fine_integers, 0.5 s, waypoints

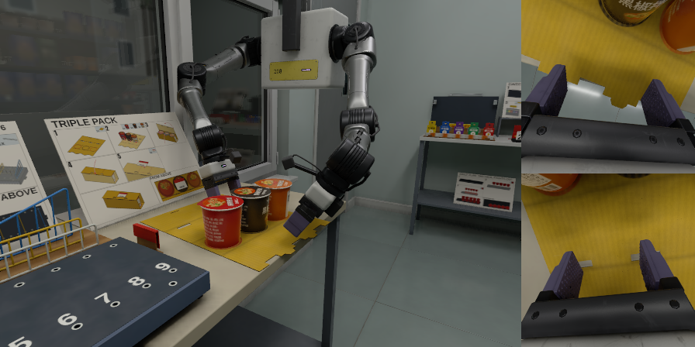R 567 51 41, 3 39 -92, 100 -7 0, 72. L 616 306 48, 10 -57 -82, -99 -16 -1, 94. Base. Camera 1228 600 321, -81 -53 -24, -55 84 0
56653,5125,4137,-20795,-19280,-4197,7200,61628,30598,4848,20354,-17366,6511,9400,0,0,0

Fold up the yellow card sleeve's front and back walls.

56626,5153,2412,-20797,-19281,-4194,7200,58730,30809,2806,17922,-19355,5587,9400,-9,1,0
